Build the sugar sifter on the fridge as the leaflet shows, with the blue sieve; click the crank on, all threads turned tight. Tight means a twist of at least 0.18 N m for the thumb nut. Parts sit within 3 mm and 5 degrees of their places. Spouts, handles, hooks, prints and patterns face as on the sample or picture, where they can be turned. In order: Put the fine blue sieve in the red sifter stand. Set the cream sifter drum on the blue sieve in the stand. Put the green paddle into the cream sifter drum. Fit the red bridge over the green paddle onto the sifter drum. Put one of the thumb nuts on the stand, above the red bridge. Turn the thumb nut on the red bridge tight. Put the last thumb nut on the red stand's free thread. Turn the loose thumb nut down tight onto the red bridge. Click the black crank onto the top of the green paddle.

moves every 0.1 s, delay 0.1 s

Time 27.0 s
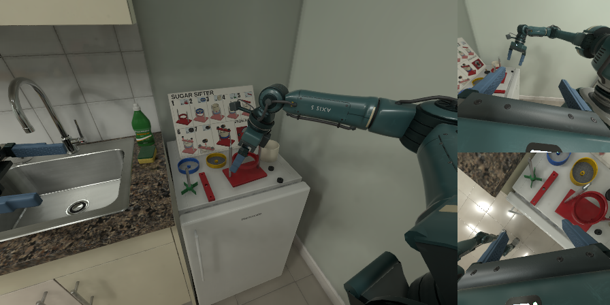C535 R506596376467594512534500594110e587542327 L422557317595510529528510405110e386589239 E472535

hold
hold
R500500499
B502498499
B508493497
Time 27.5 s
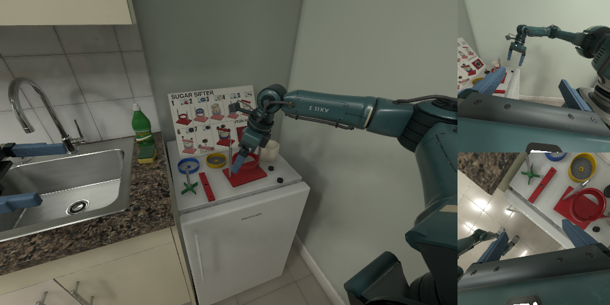C535 R507596376468594512535500594110e586542328 L422556317595510529528510405110e386589239 E472535

B514488495
B520482492
B526477490
B531473489
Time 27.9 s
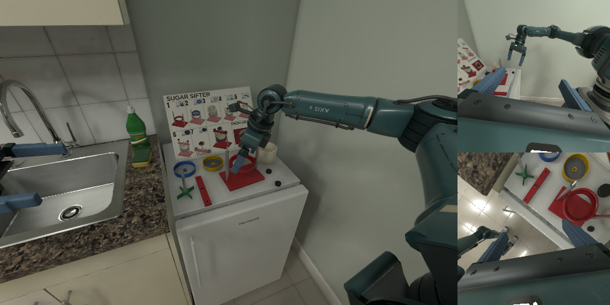C535 R507596376468594512535500594110e588542330 L422556317595510529528510405110e386590242 E472535

B535470487
R500501501 B537467486
B539465485
B540464485
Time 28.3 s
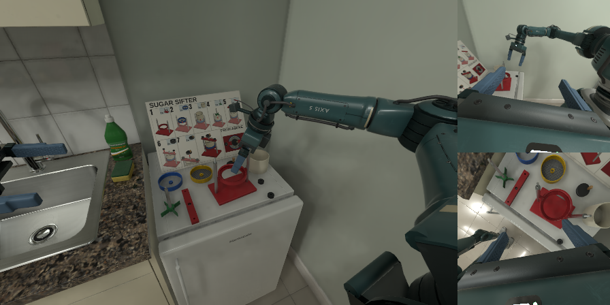C535 R507596376468594512535500594110e588542330 L422557317595510529528510405110e387590243 E472535

B541464485
B540465485
B537466485
B534469487
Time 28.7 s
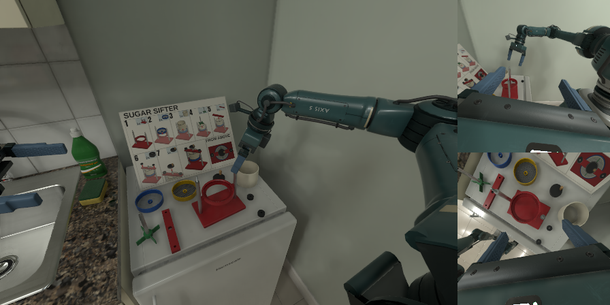C535 R507596376468594512535500594110e588542329 L422557317595510529528510405110e387589242 E472535

B531473489
B526477490
B521482492
B515487494
